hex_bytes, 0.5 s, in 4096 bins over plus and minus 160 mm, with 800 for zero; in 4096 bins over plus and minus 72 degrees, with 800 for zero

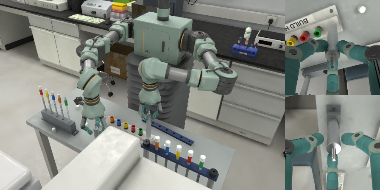R -191 701 750, 0 100 0, 87 0 49, 32, tips 0 -24 146, 20 12 147, -21 12 147. L 36 672 810, 0 100 1, 93 0 -36, 16, tips 0 16 146, 14 -8 146, -14 -8 146. Base. Camera 831, 1 57 82, 100 -1 0

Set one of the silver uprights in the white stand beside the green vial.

8007FF807800800800C60800800800800800800800800800800807831800800800FD7800800800800800800800800800800800800
